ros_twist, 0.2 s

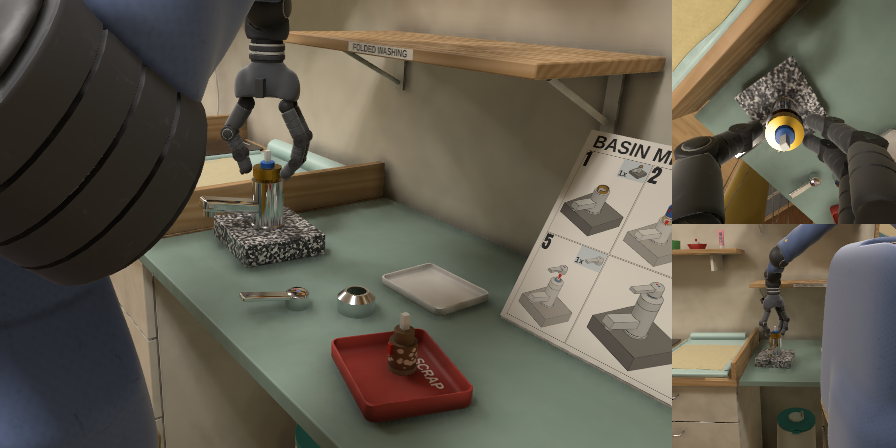R 630 292 154, -1 0 -100, 60 -80 0, 54, tips 0 -39 176, 15 37 178, -15 37 178. Camera -50 -581 439, 66 67 -34, 72 -69 3

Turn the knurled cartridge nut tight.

twist: {linear: {x: 0.000, y: 0.000, z: 0.000}, angular: {x: 0.00, y: 0.00, z: 0.00}}
gripper: {position: 0.036}
thumb: {thumb_x: 0.000, thumb_y: 0.050, thumb_z: 0.005}
index: {index_x: 0.000, index_y: -0.054, index_z: 0.002}
middle: {middle_x: 0.000, middle_y: -0.052, middle_z: 0.000}
